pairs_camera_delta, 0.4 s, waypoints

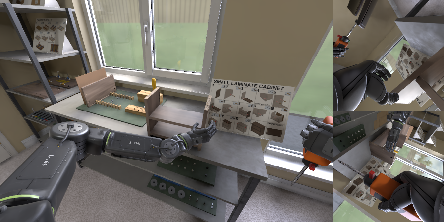R 375 74 339, 70 -4 71, -67 -35 65, 28, tips 13 16 106, 22 66 109, 4 48 100, -10 47 98, -28 70 93. L 154 62 584, 33 -56 76, -94 -16 29, 40, tips 13 -12 104, 18 -65 105, 3 -65 105, -11 -66 102, -23 -68 91. Base. Head 23 32. Camera 1293, 0 -85 -53

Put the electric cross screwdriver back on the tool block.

R: position x=+0 y=+0 z=-1 rotation rx=-0.1 ry=-0.1 rz=+0.1 grip=-15 thumb thumb_x=-2 thumb_y=+25 thumb_z=-4 index index_x=-2 index_y=-15 index_z=-1 middle middle_x=-1 middle_y=-13 middle_z=-8 ring ring_x=+1 ring_y=-11 ring_z=-5 little little_x=-1 little_y=+0 little_z=-1 | L: position x=-2 y=+0 z=+0 thumb thumb_x=+0 thumb_y=+0 thumb_z=+0 index index_x=+0 index_y=+0 index_z=+0 middle middle_x=-1 middle_y=+0 middle_z=+0 ring ring_x=+0 ring_y=+0 ring_z=+0 little little_x=+0 little_y=+0 little_z=+0 | base forward=-1 left=-1 turn_left=+0.0
